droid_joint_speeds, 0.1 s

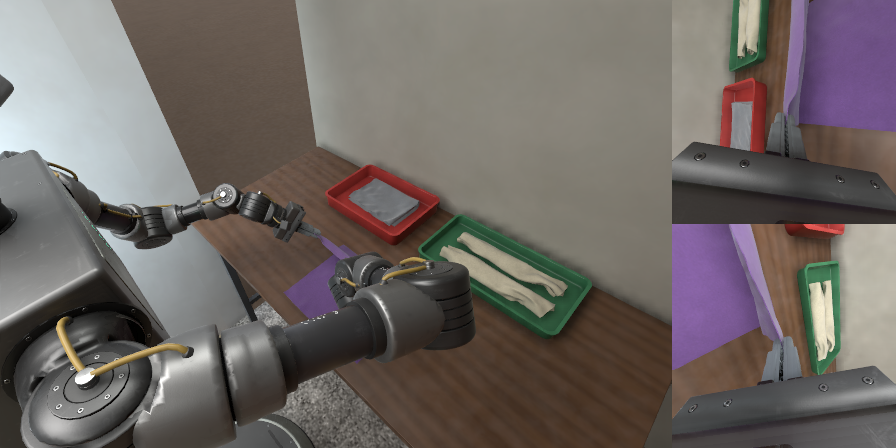R joints 79 21 -122 98 -36 -58 -117, 600 -156 982, 71 0 -71, 71 0 71, 2. L joints 22 26 -29 95 -41 -38 151, 601 157 982, 61 -44 -66, -67 16 -72, 2. Torso joints 937. Base. Camera 166 -509 1755, 45 57 -68, 73 -68 -9

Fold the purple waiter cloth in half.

[-0.10, -0.01, -0.10, 0.09, 0.12, -0.18, 0.00, 1.00, -0.20, 0.03, -0.07, 0.13, 0.22, -0.07, -0.21, 1.00, 0.000, 0.000, 0.000, 0.00]
